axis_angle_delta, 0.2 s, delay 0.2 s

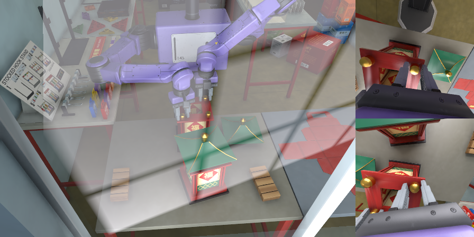R 420 -70 208, 0 0 -100, 33 -94 0, 33. L 309 38 207, 0 0 -100, -3 100 0, 33. Base. Camera 1232 -91 971, -72 0 -69, 4 100 -4

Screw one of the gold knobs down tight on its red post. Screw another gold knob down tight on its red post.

right position: 0.0 0.0 0.0; rotation: 0.00 0.00 1.00 27.3; gripper: 0.0
left position: 0.0 0.0 0.0; rotation: 0.00 0.00 1.00 27.2; gripper: 0.0
base: 0.0 0.0 0.0
